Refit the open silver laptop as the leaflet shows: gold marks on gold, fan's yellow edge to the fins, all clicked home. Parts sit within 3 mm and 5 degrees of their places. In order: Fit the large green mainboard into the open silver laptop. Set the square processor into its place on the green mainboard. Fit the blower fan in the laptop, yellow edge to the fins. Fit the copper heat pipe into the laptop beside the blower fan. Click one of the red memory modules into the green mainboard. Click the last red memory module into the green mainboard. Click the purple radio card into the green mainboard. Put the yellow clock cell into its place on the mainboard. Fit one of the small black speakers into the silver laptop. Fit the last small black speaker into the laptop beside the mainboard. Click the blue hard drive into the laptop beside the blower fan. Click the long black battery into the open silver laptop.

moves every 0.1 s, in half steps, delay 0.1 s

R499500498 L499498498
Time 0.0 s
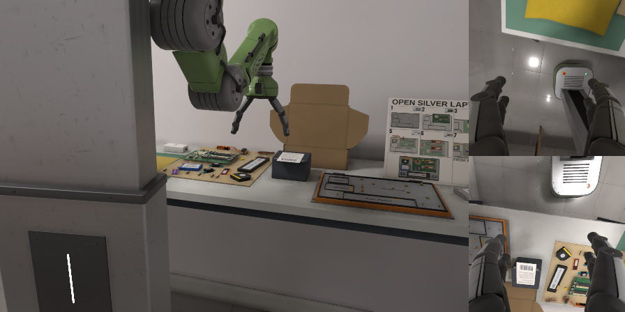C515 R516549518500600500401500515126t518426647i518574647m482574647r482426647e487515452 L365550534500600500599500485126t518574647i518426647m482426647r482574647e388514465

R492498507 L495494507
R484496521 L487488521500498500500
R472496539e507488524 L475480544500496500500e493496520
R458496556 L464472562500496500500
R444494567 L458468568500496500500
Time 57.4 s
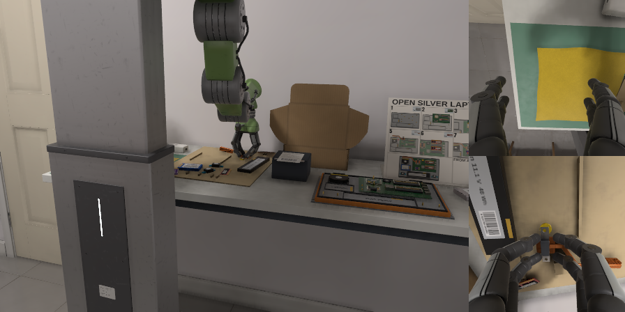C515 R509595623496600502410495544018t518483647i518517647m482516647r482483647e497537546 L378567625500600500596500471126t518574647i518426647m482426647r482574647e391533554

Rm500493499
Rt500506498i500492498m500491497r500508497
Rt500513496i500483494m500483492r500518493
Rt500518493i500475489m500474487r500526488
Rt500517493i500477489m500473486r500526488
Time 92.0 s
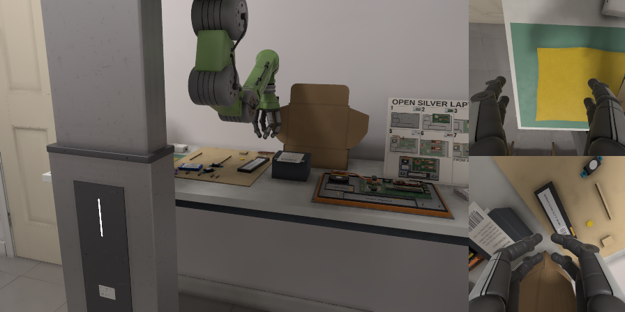C515 R524569595501600499447502585012t519486646i518514646m482514646r482486647e498534528 L378567625500600500596500471126t518574647i518426647m482426647r482574647e391533554

R471530625501572502500
R501536626503562500500
R527540614504544502500
R543542595506528500500
R552540569
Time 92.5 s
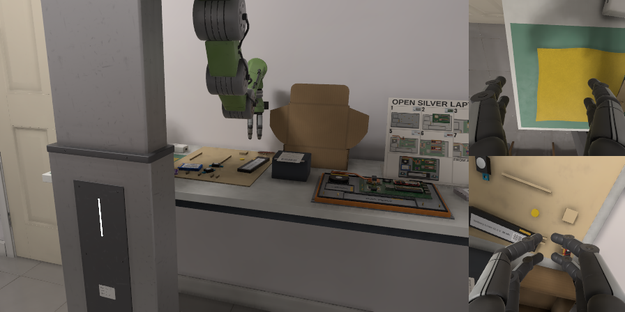C515 R519578627500600497503503600012t519486646i518514646m482514646r482486647e501535555 L378568625500600500596500471126t518574647i518426647m482426647r482574647e391533554

R552532545
R537526524
R520520511
R508512503
hold
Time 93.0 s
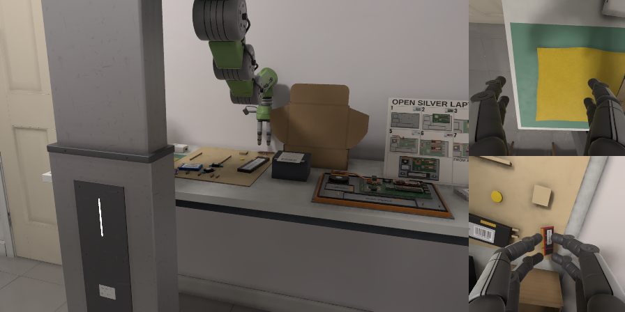C515 R529586638500600499509501600012t519486646i518514646m482514646r482486647e507526564 L378567625500600500596500471126t518574647i518426647m482426647r482574647e391533554

hold
hold
hold
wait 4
R502498496
hold
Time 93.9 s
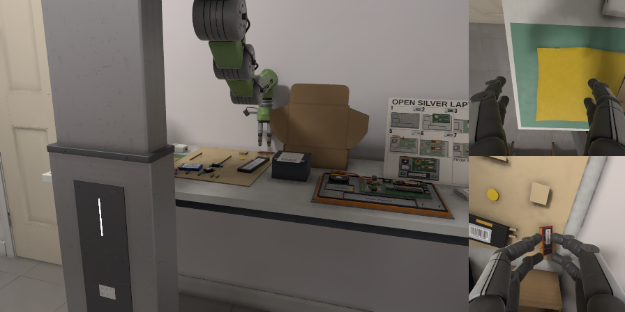C515 R529587638500600500508500600012t519486646i518514646m482514646r482486647e507526564 L378567625500600500596500471126t518574647i518426647m482426647r482574647e391533554

hold
hold
R503514497500502500500
R503526497
R503528497501502502500
R500522497501502502500
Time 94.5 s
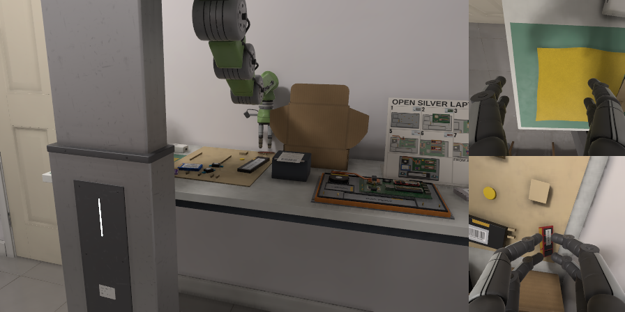C515 R530590638500600499509501600012t519486646i518514646m482514646r482486647e507526564 L378567625500600500596500471126t518574647i518426647m482426647r482574647e391533554

R500518497
R500512497
hold
hold
hold
